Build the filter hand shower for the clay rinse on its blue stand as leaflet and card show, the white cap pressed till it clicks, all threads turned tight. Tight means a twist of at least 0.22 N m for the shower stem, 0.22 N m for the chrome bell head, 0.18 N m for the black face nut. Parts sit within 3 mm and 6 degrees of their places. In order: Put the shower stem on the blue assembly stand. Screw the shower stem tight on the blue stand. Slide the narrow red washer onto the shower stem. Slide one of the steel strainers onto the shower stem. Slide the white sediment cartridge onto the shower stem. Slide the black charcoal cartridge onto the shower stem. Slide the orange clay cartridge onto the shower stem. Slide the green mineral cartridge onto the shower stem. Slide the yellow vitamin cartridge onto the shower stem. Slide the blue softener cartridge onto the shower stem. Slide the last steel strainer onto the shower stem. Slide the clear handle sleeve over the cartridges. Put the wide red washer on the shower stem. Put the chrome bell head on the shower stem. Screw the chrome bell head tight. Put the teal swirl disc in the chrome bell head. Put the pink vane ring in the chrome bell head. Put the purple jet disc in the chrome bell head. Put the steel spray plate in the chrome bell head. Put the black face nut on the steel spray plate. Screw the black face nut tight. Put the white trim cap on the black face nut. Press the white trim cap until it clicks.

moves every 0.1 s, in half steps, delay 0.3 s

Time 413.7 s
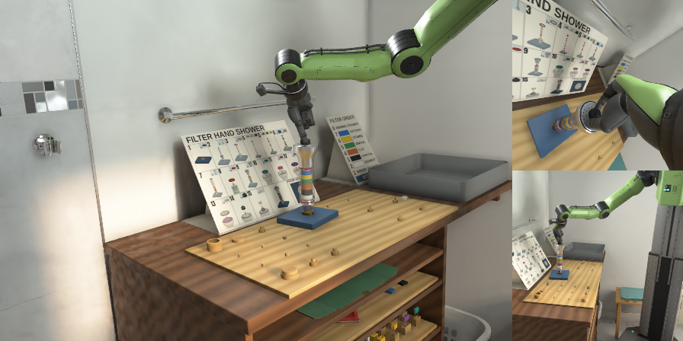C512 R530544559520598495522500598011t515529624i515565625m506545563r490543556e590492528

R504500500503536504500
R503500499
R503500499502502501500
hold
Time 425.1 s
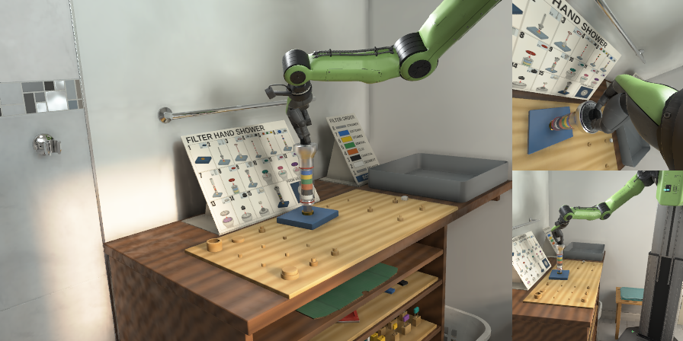C512 R530544559527596504484500599010t511529624i515563625m506543564r490542557e595494531

R503500499499536506500
R504502500500546509500
R503502499499534506500
hold
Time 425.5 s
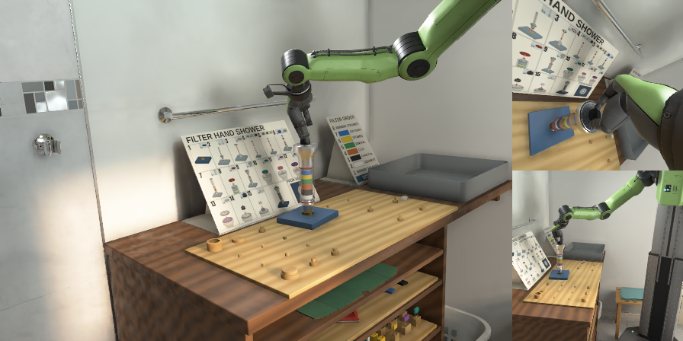C512 R530544559525597502493500600010t511529624i516563625m506545563r490543556e594493531

Rt513532487
hold
Rt513534485i504471487
R501502498500506500500t513536484
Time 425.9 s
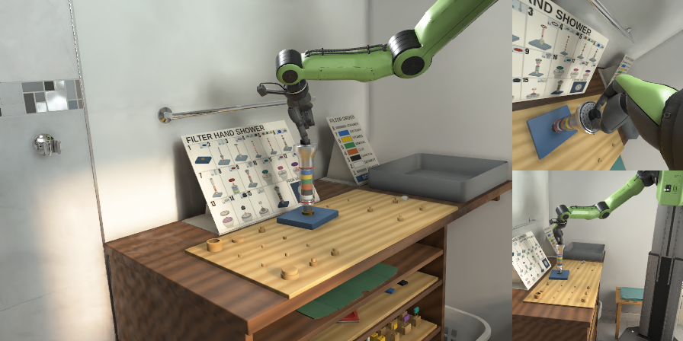C512 R530544560521598498512500599010t510529624i516563625m506545563r490543556e591492529

R501502498499514502500t513536484i504470486
R501502498500528504500t513536484
R501502498500538504500
R501502498500538504500
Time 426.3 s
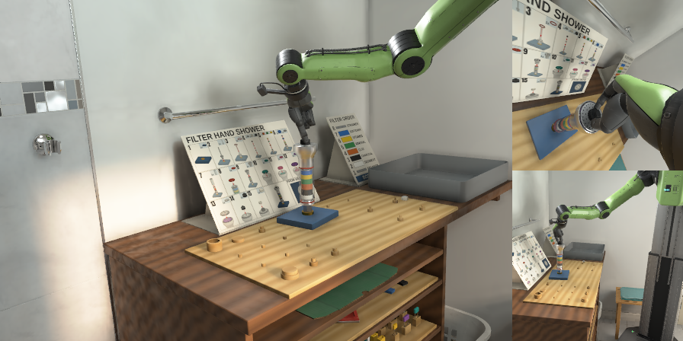C512 R530543560521598497514500599010t512529624i518563625m506545563r490543556e591492529

R501502498500532504500t515536483i503470486
R501502498501520503500
hold
Rt517536484
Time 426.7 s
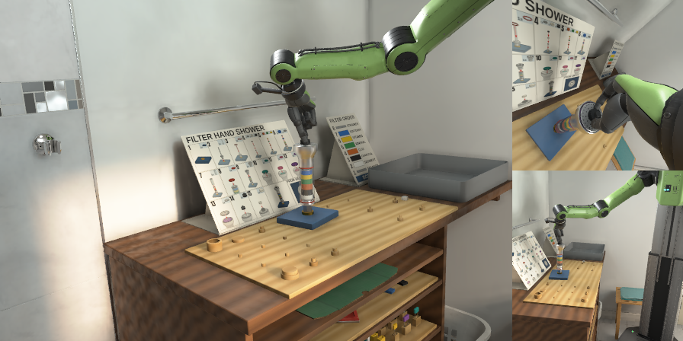C512 R530544560516598494537500593010t510529624i518563625m506545563r490543556e587490527

R499502497
Rt518537483
R499502497500506500500t518537482i504470486
R499502497499514502500
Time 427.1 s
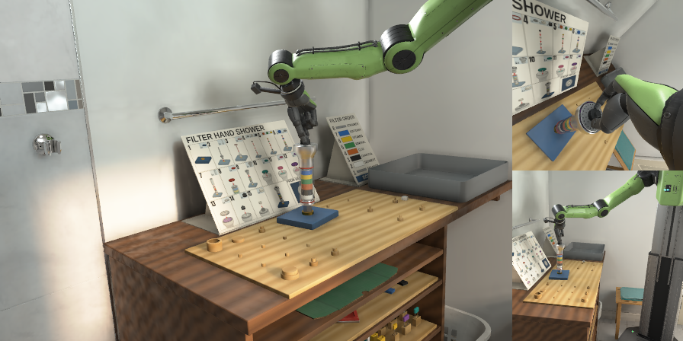C512 R530544560515599494542500591010t511529624i518563625m506545563r490543556e585489526

R499502497501528503500
R501502498501540503500i505470487
R501500498503540504500
R499500497503534504500
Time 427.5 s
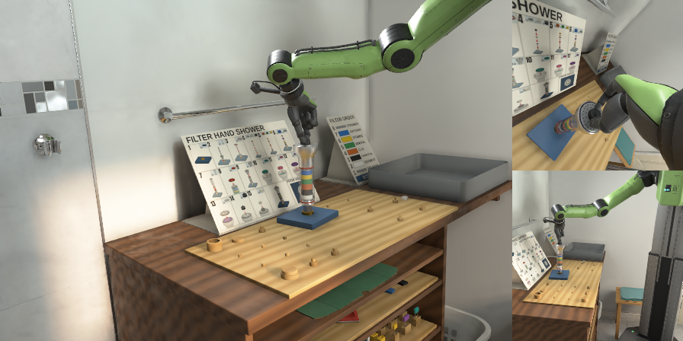C512 R530544560514599493547500588010t514529624i516563625m506545563r490543556e584488526

R499502497501520503500
Ri504468485
Rt492526488i505466483
Rt490504501i504480489r500501500
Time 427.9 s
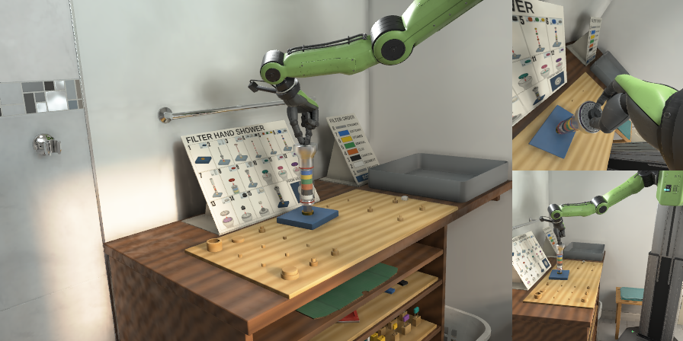C512 R530543560509599491567500574008t521531624i517564625m506545563r490543556e579484523

R491498487
Rt491503500
Ri504481490
hold
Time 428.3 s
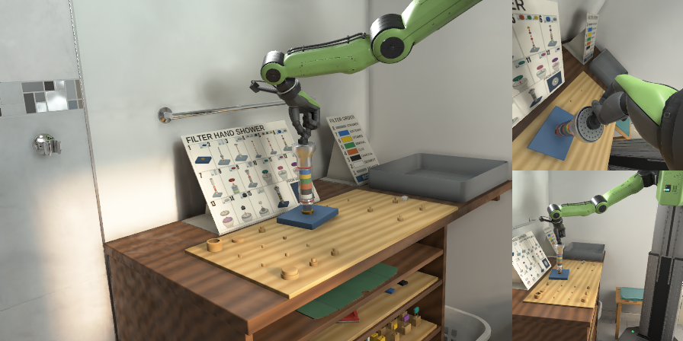C512 R531544560510599491569500573000t528560612i518547620m506545563r490543556e578483523

hold
Rt490500501i503484491m500501498r499500499
R494502490t490492505i501492495m500501497r499501498
Rt489485508i499499499
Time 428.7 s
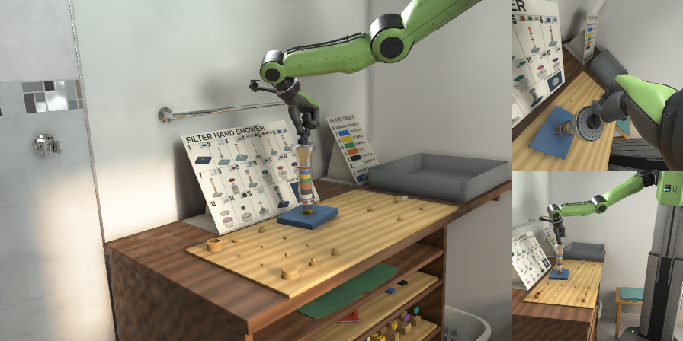C512 R531543560510599491569500573000t528560613i518548621m506545563r490543556e578483523

Rt489478510i498508501m500501498r500501498
R497502492t489476510i497509502m500499501r501500500
Ri498507502m500498504r500499503
Rt492487505i500495499m500498506r500498505
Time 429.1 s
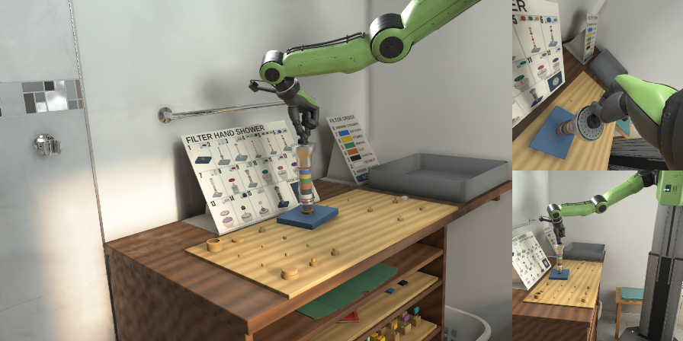C512 R531544560510599491569500573000t527558615i517550621m507546560r489544554e578483523

Rt493500500i502482493m500499505
R498502490498498499500t495511493i506471485m500500502r500499501
R500500496497498496500i505473485m500500499r500501499
R503500499495496496500m500501498r500501498
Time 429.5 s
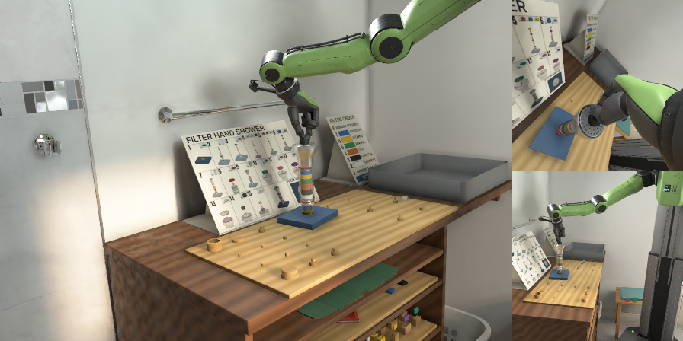C512 R531544561510599491569500573000t526553617i516556623m507544564r490542558e578483523

R504498502495496496500t494511493i505475486m500501498r500501498
R505496504495494496500
R505496504495496496500t493511494i505475486m500500499
R505492504495498496500t493512494i505476487
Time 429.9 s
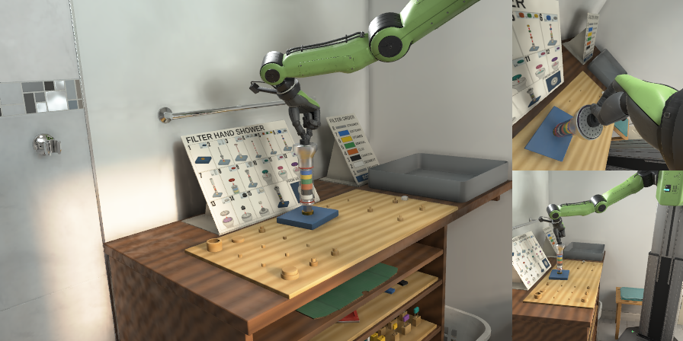C512 R532544561512599490568500573000t527554616i517552622m507544564r490543557e578482523

R505484504495500496500t488487508i498512504m500498511r500497510
R503480504t488488508i498512504
Rt488490506
Rt492494502i500498500
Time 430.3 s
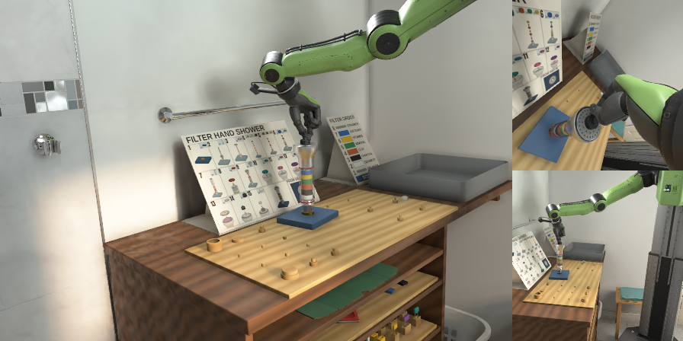C512 R533543563516598486567500575000t527553617i517549622m507545563r490543556e577480524

Rt498506497i501488497m500501499r500501499
Rt502519490i504476490m500500497r500500497
R500492500498502499500t504530483i506469482
R500480500t502522488i504477488m500500497r500500497
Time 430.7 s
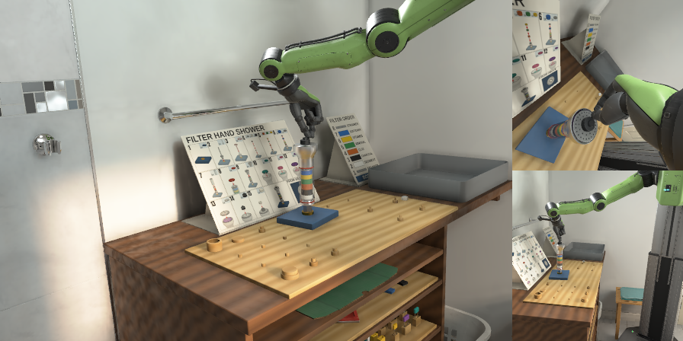C512 R533541563517598485567500575000t516544623i516558625m507543574r490540566e577479525

R500478500498502499500t499496502i498500502m499500503r500500503
R500488500498502499500t499495502i498501502
Ri499499501
Rt500500499i500496498m500501500r501500500
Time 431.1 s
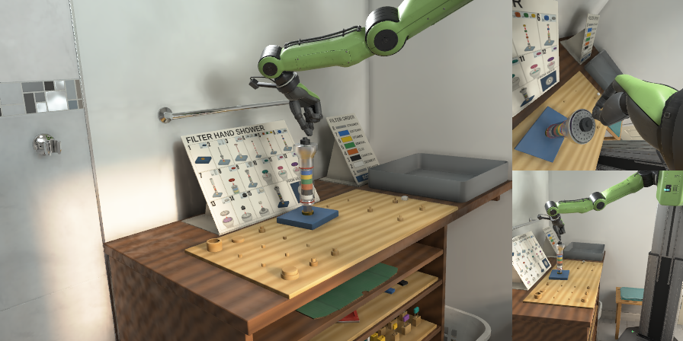C512 R533539563517597484567500574000t516546622i518554625m507543570r490540562e576478525

Rt502514493i503484493m500500498r500500498
R501500498500494500500t501511495i502489495r500500498
R497500496503486499500t501497499i500505500m501500500r500500499
R496500494504474502500t500483500i498520501m500500501r500500501
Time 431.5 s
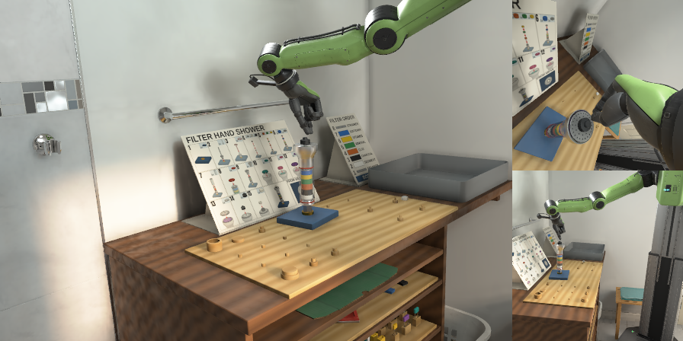C512 R533538563517597483568500573000t515541624i516552626m506544574r490540566e576477525

R494500490505462503500t500478501i498522501m500500502r500500502
R495502488505454503500t499482501
R495502488505452503500t500492500
R494500490504450502500t500498500
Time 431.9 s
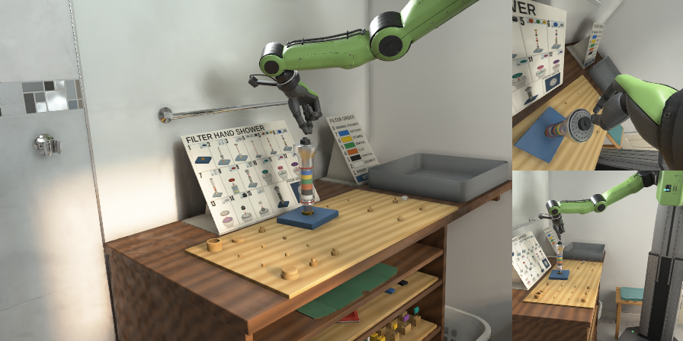C512 R533538563519597488558499582004t515533623i516561626m506544573r490540565e579481526

R494500490502450501500
R493500492503452499500t500501501
R493500492501456498500
R493500492501464498500
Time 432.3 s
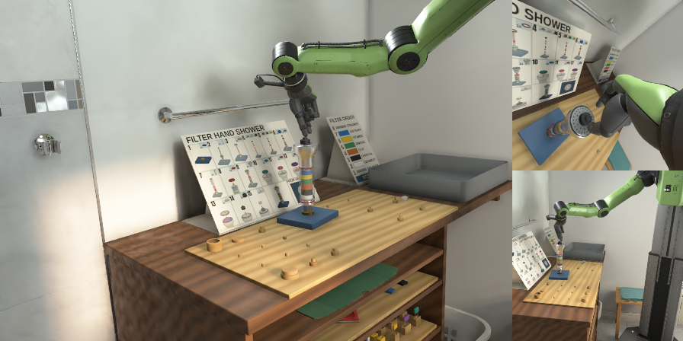C512 R532538561520598498525497597023t515521624i515574626m506543574r490540566e589490529

R495502493501474498500
R497502496501486498500
R499500497
hold
